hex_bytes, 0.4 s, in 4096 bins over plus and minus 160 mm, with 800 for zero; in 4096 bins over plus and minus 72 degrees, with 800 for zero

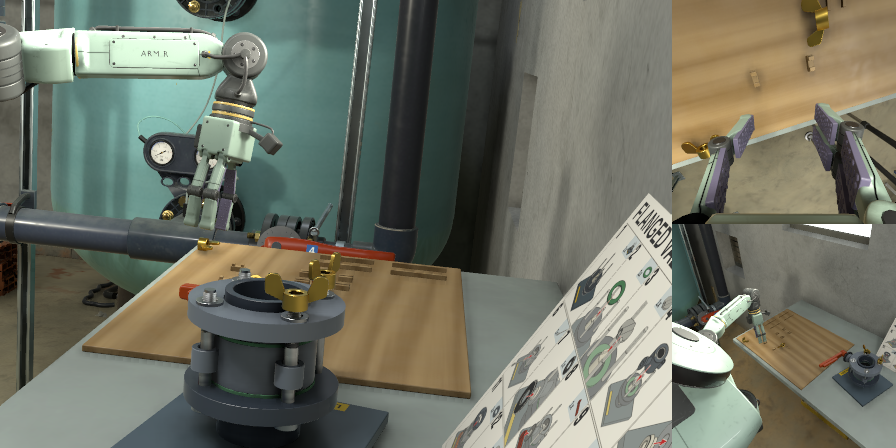R -163 285 1347, -11 98 -18, -34 -21 -92, 65. Base. Camera 376, 2 20 98, 100 -8 0

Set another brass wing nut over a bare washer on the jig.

6373868378E97976FF75B800800800
